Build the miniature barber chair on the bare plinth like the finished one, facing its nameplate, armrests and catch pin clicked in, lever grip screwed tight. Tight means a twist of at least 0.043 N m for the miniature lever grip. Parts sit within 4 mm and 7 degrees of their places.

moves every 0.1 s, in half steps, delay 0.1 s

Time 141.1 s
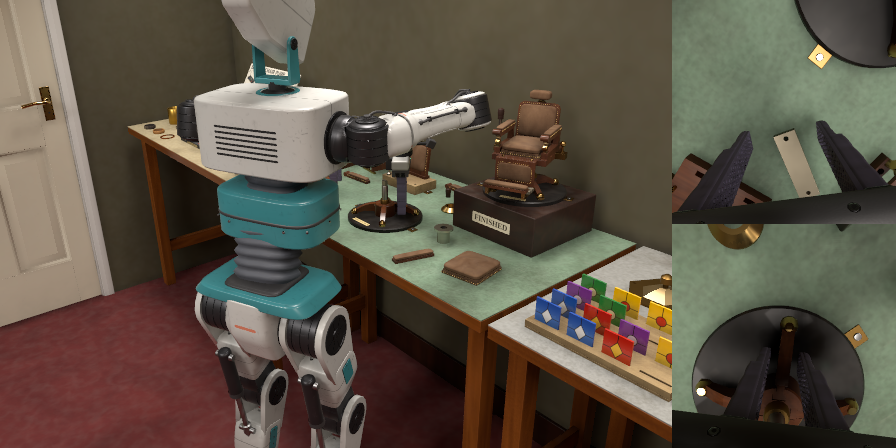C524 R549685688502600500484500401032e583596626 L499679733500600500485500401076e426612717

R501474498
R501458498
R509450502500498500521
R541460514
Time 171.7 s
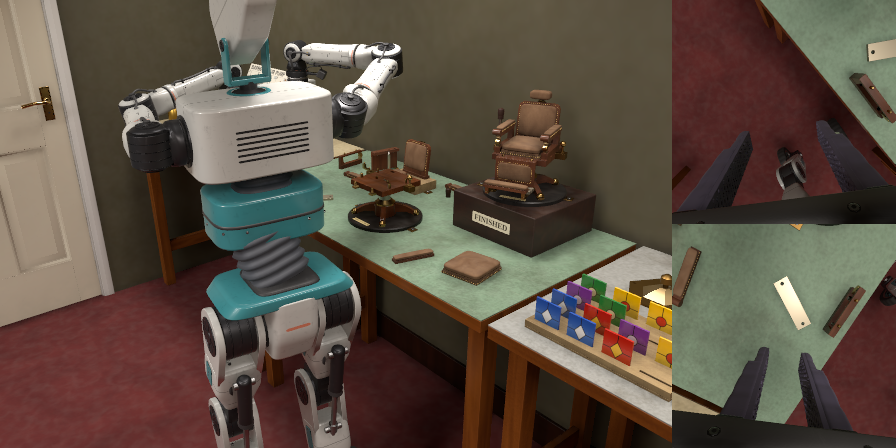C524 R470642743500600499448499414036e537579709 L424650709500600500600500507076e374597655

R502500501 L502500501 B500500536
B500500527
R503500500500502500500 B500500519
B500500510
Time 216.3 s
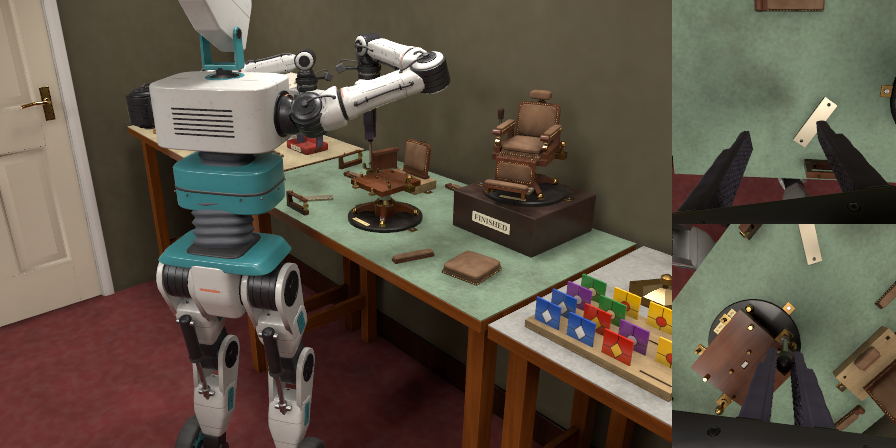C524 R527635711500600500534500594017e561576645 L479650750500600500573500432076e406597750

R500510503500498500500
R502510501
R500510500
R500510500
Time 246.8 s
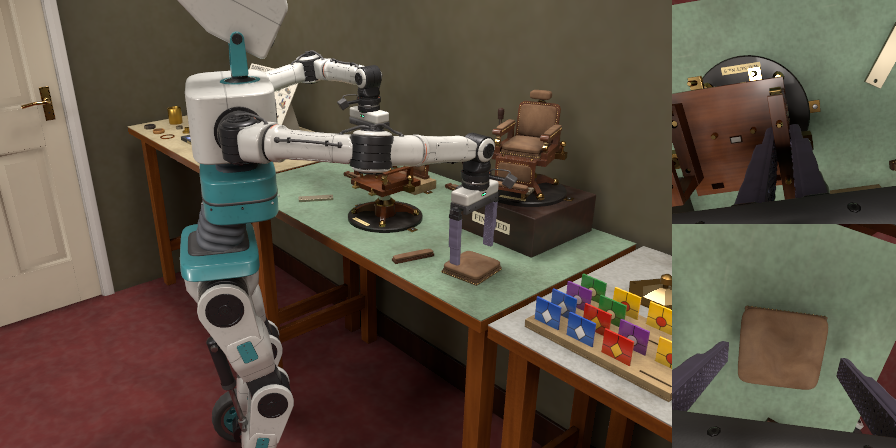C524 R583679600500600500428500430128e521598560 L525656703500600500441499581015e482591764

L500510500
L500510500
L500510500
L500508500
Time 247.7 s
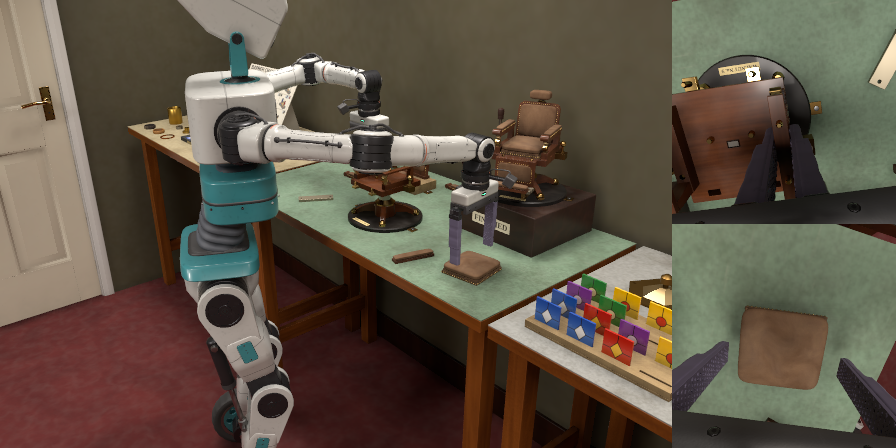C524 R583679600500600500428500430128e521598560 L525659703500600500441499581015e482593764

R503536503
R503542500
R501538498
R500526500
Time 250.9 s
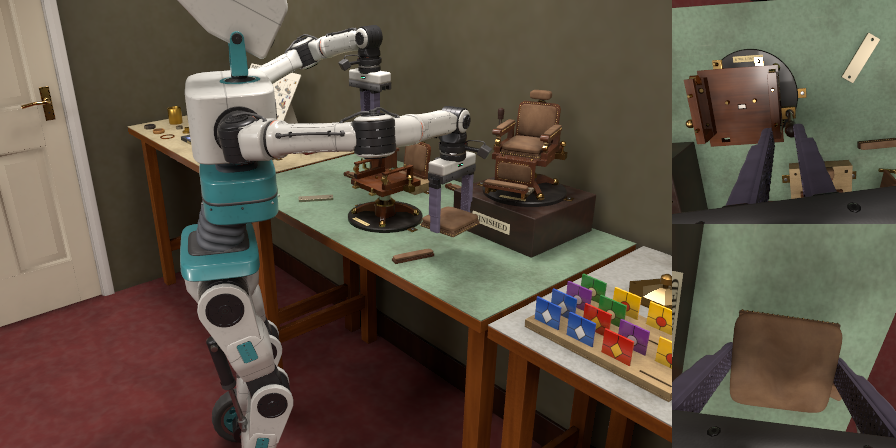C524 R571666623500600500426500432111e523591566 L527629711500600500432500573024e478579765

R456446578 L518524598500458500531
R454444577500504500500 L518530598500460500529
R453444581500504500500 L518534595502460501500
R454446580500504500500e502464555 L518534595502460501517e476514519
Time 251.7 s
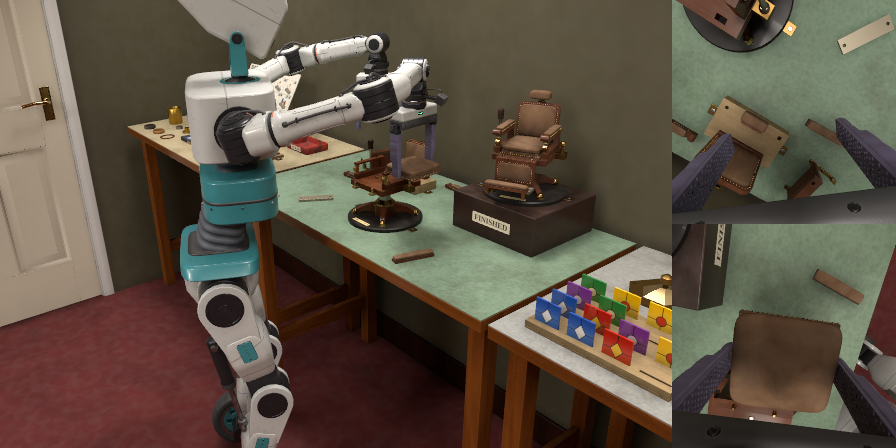C524 R551642658500600500422500437111e524578588 L536641753499600499402500519122e466587777

R448480590500504500500 L518538592503460500500
R448490590500504500500 L519540591503460500500
R451510587503504500500 L517548587500462500500e508514497
R456528578503504500500 L514556584500464500500e514512493
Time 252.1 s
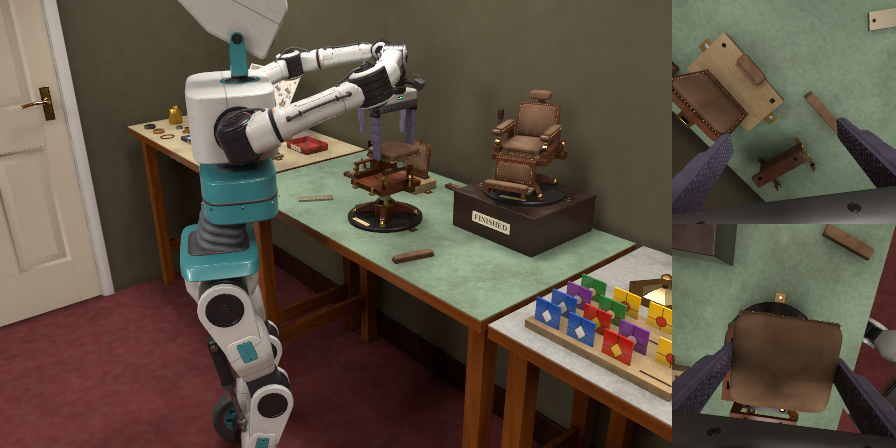C524 R540637678500600499420499440111e522575606 L540649774499600500401499489122e465591777

R475530547 L515560580501466498500e519518490
R493524515 L516562573501470498500
R500512500 L513550559503476500500
L510534540503482500500
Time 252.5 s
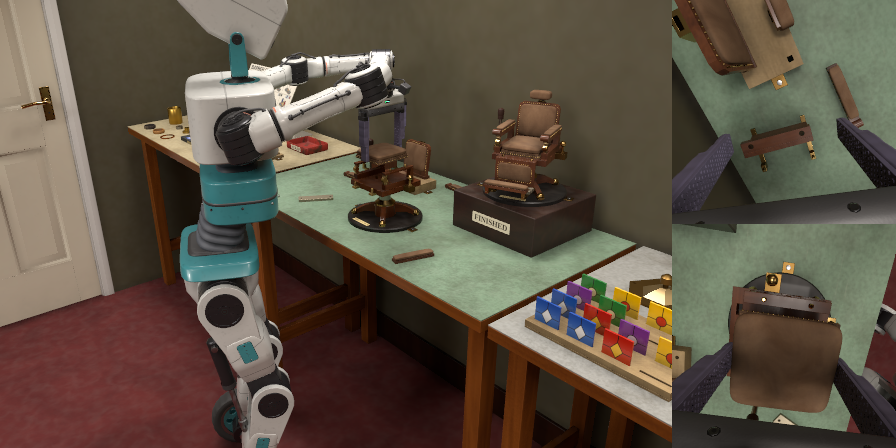C524 R534643689500600500419500441111e521577615 L543662792499600499407499463122e470595775

L507518522501490498500
hold
hold
hold
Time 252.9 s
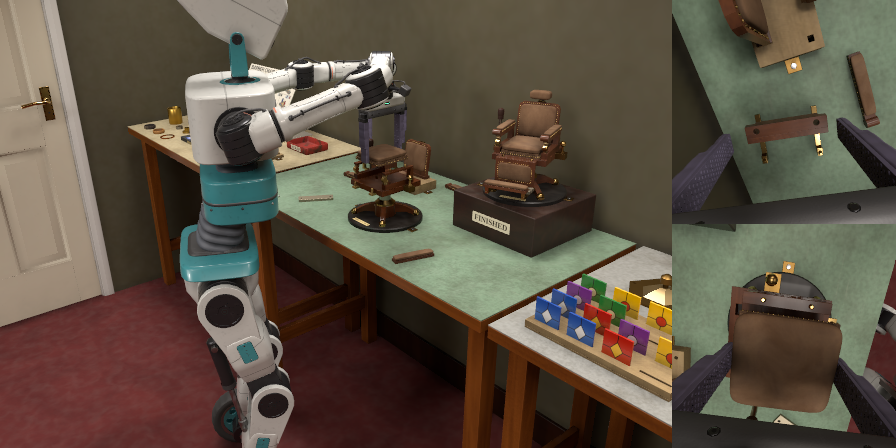C524 R534644689500600500419500441111e521578615 L544667797499600499411499455122e474598772

hold
hold
R501506498
R501512498498500499500
R501526498
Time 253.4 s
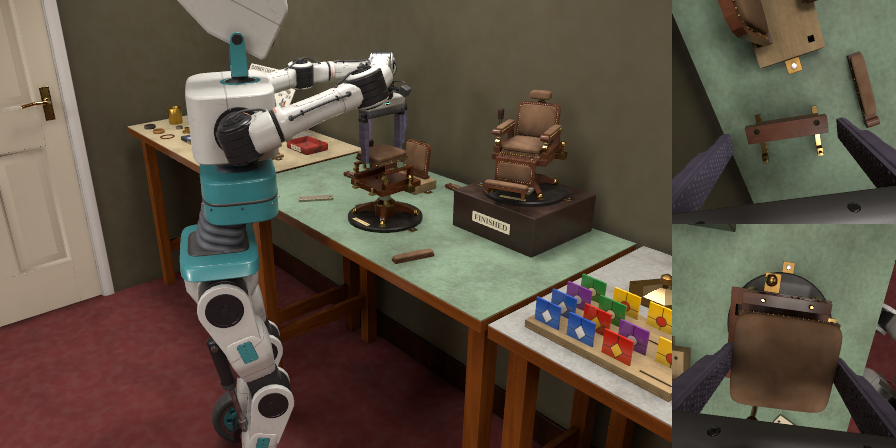C524 R534644689500600500419500441111e521578615 L544667797500600500411500455122e473598772

R500536500
R500542500
R500540500
R500534500
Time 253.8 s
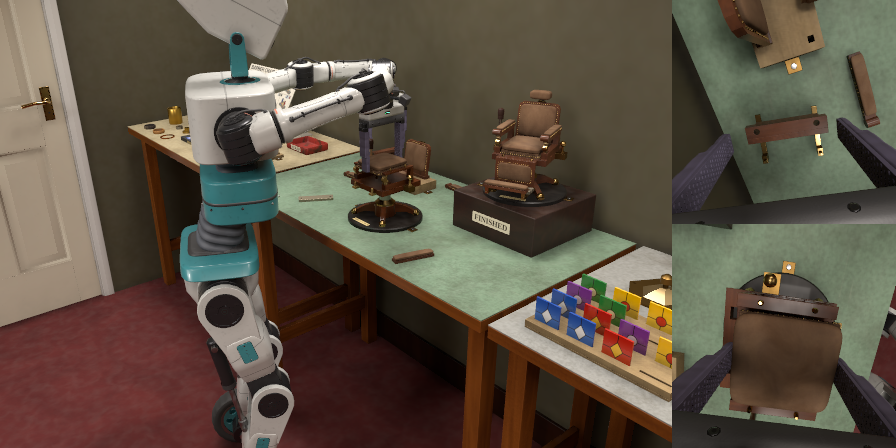C524 R534651689500600500419500441111e522581615 L544667797500600500411500455122e473598772

R500522500
R500510500
hold
R500500500
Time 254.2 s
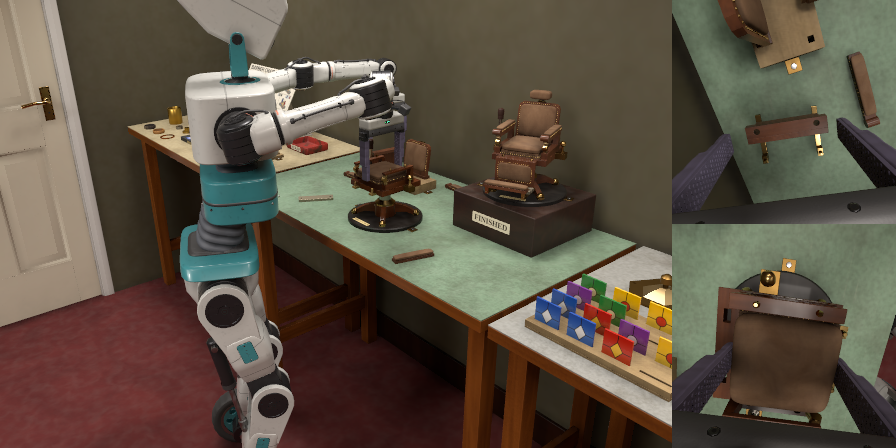C524 R534657689500600500419500441111e523584615 L544667797500600500411500455122e473598772

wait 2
R500502500
R500508500
R500510500
R497510500
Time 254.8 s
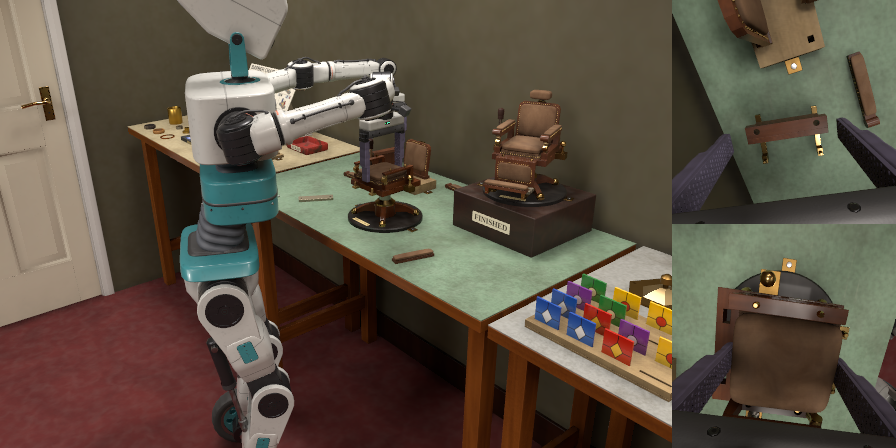C524 R534658689500600500419500441111e523585615 L544667797500600500411500455122e473598772

R497510500500502500500
R500508500
R500504500500502500500
R500502500
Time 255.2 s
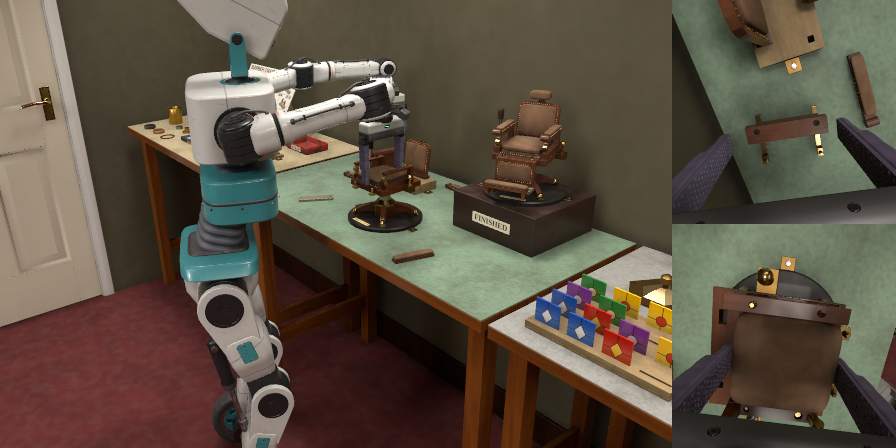C524 R534660689500600500419500442111e523586615 L544667797500600500411500455122e473598772

hold
hold
L493504505500498500500
L491508508
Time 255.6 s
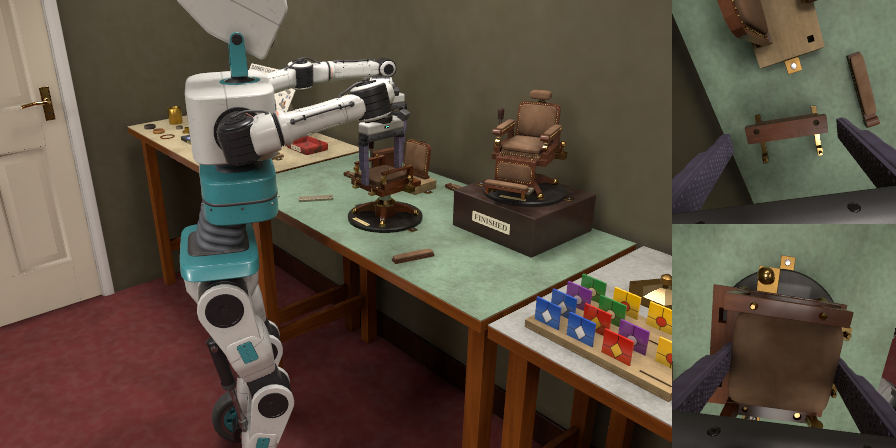C524 R534660689500600500418500442111e523586615 L544667797500600500411500455122e473598772

L492512506501498498500
L497518500
L500530500
L501536498
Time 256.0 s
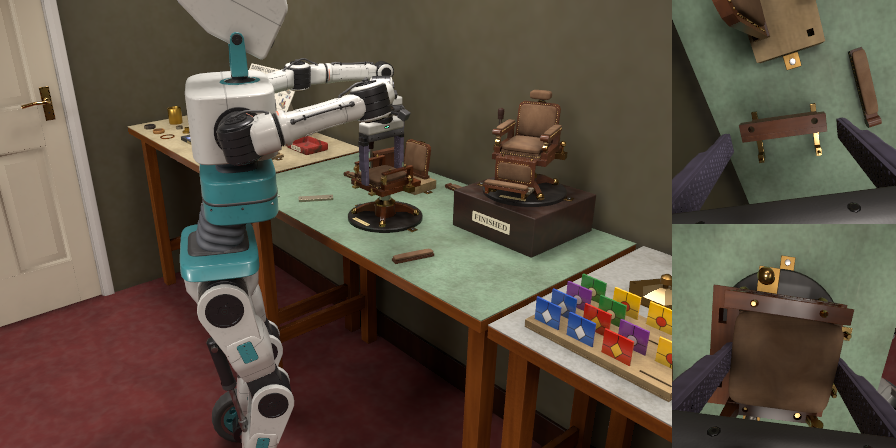C524 R534660689500600500418500442111e523586615 L543670798500600500411500454122e471599774

L500532500
L500524500
L500514500
L500506500
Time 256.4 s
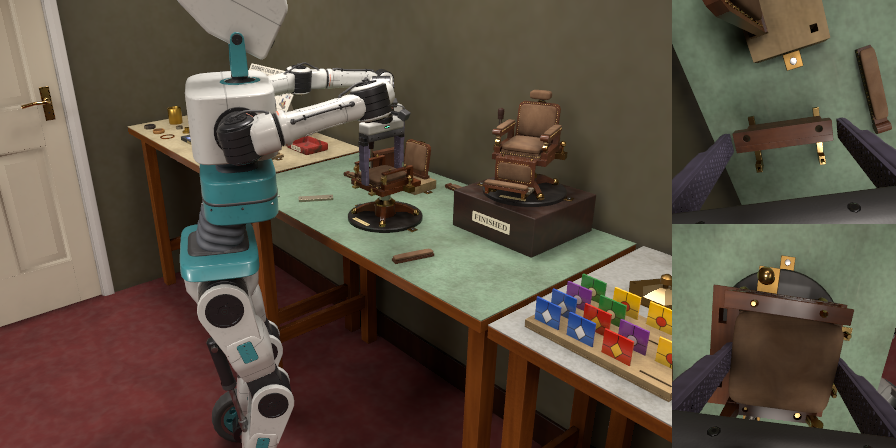C524 R534660689500600500418500442111e523586615 L543677798500600500411500454122e472602774

L500502500
R501500498500500500517 L500500500500500500460
L500500500500500500460
L500500500500500500460
hold
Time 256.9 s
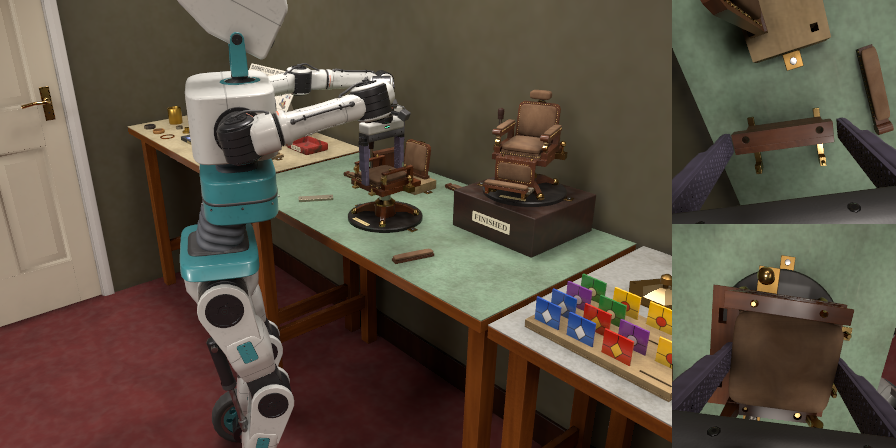C524 R534660689500600500419500442111e523586615 L543677798500600500411500454122e472602774

L500500500500500500460
L500500500500500500490
L500500500500500500490
L500500500500500500490
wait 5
R500486500 L500486500
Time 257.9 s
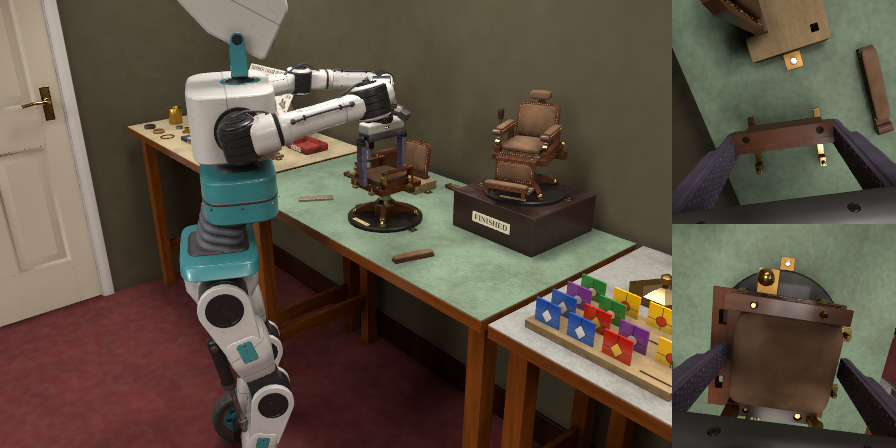C524 R534660689500600500418500442128e523586615 L543677798500600500411500454104e472602774

R500470500 L498468496
R500454500e494470500 L485444471
R501444496500498500489 L471428442
R502436470500490500500 L458432424499500502500
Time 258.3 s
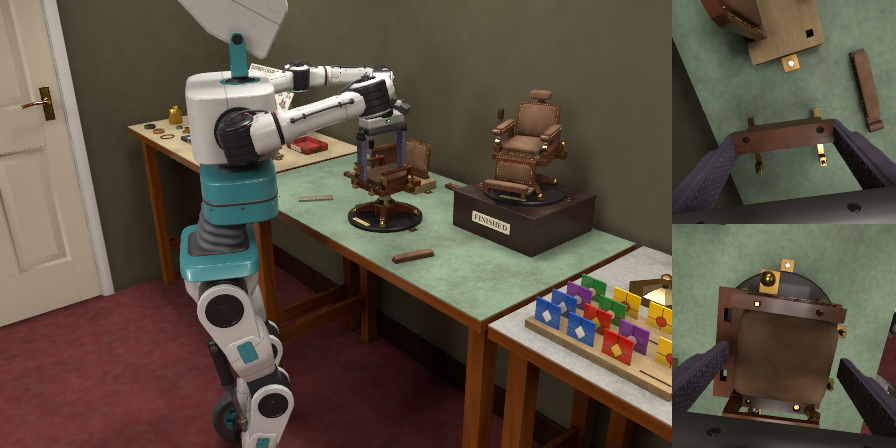C524 R534655689500600500418500442128e522582615 L541671796500600500411501454104e468599776

R504434437500480500471 L454446412
R508450414500472500500 L455452405
R509472402500468500483 L457452404e465478512
R508492396499466502500 L457454404
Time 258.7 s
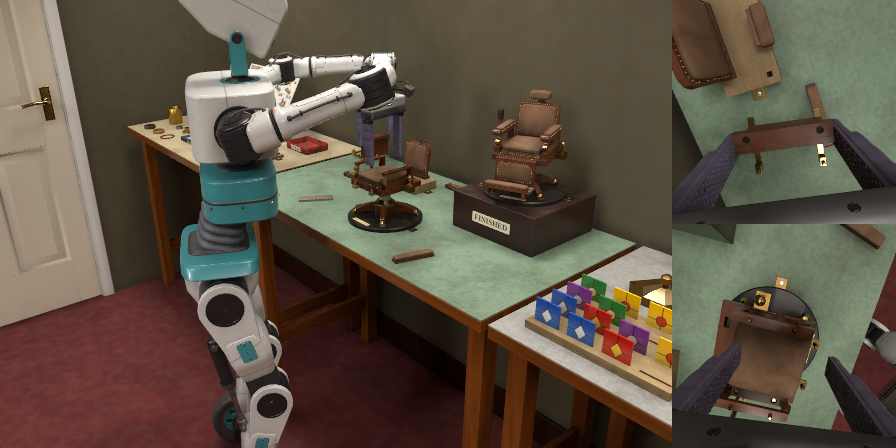C524 R535642677501600500427500431099e523576603 L532658778500600501411501454104e457595782

R507504397499466502483 L459456404499498502500
R507520400499468502500 L462456403499490502500
R509534402499468502486 L465454400499482502500
R508546406499470502500e487526412 L469452399499468502500
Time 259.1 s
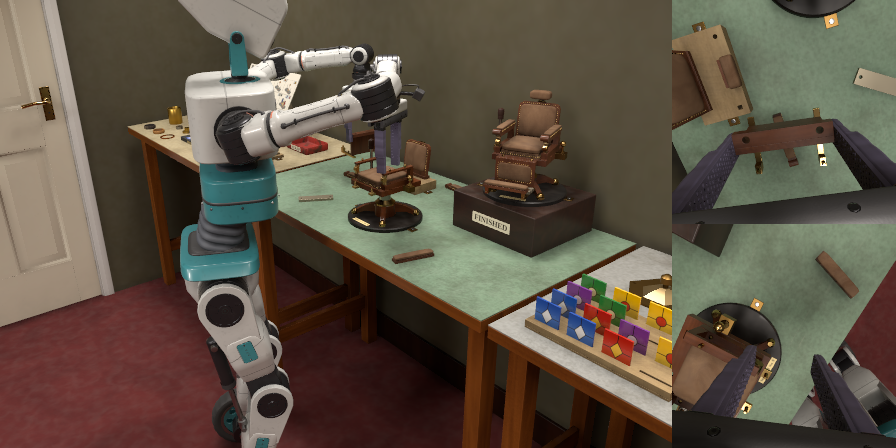C524 R536642655500600501447501415065e524578580 L523648757501600501413501451104e453591783

R507552410499470502489e482524418 L473454400497452503500
R507556413497470500500e479532423 L477454398497442500500
R508560414498472499500e475538425 L480454395497436500500
R508560414500472500500e470534428 L484456393499434502500
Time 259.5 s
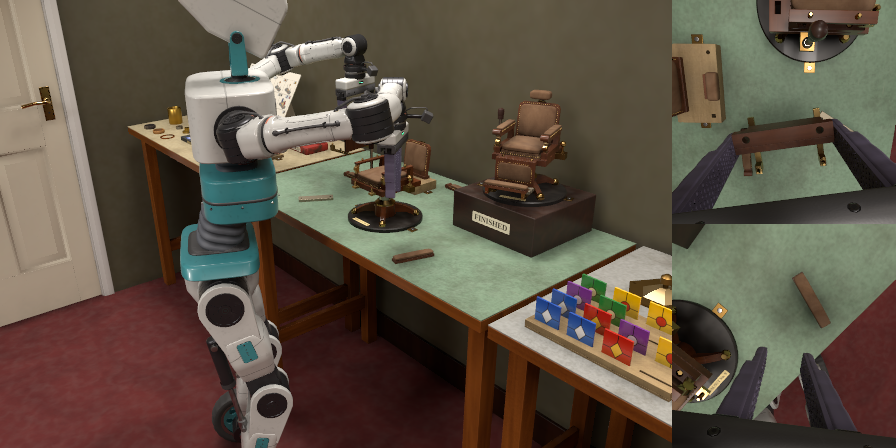C524 R538653635500600500468500405040e520584561 L517638736500600501434501425104e458585780

R505558415500472500500 L489462394499432502500
R507558416500472500500 L491474391499430502500e553454451
R507560416499472502500 L494484388497430500500e554454444
R507560413497472500500 L498492387497430500500e555460437
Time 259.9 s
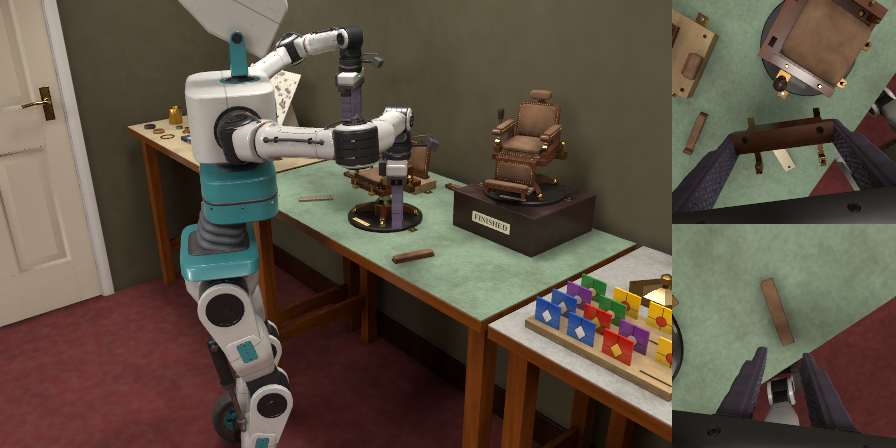C524 R539666616500600501489501401040e512592546 L514630713500600501479501402104e469576771

R507556416498472499500 L501500389497428500500e555466431
R505546433500478500500 L502516391499430502500e553472427
R504532453500484500500 L504534398498436499500e550482427
R503516476 L504562419498448499500e544502440
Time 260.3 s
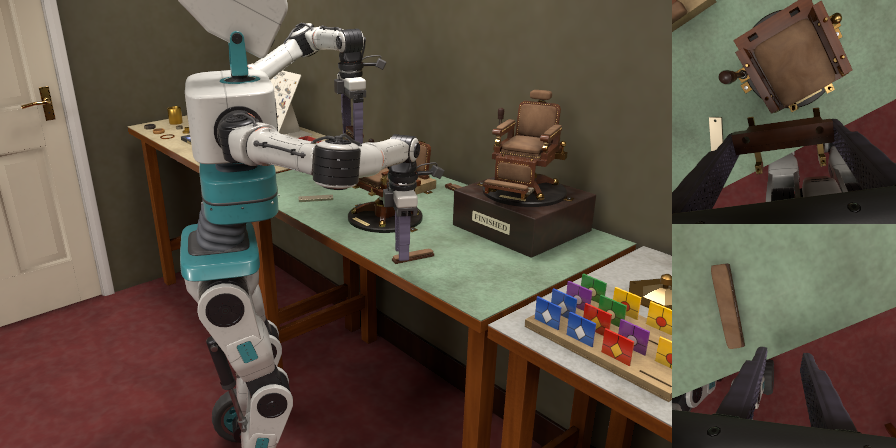C524 R540678598499600500509500400040e502597535 L513630688499600501532501405104e482568755

R501504493 L503584442497462500500e537520458
L502588470497480500500
L502582491
L500572500
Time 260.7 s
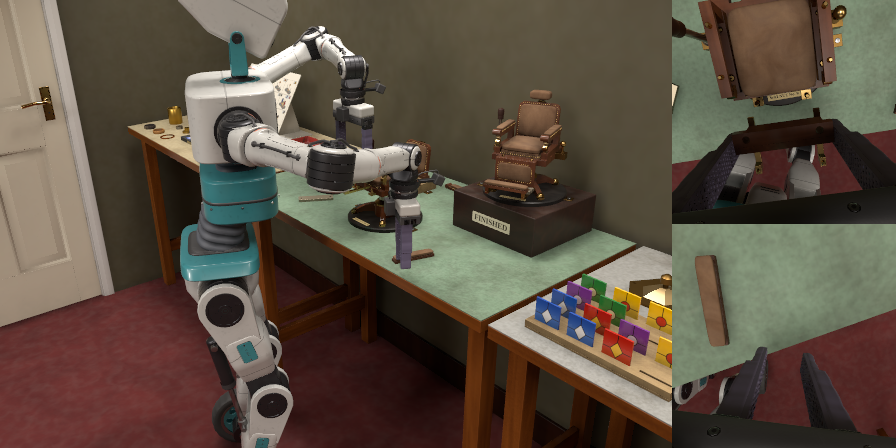C524 R540681595499600500512500401040e500598533 L514646675499600501558501418104e490571745

L499560502
L502544501
L500530500
L500516500
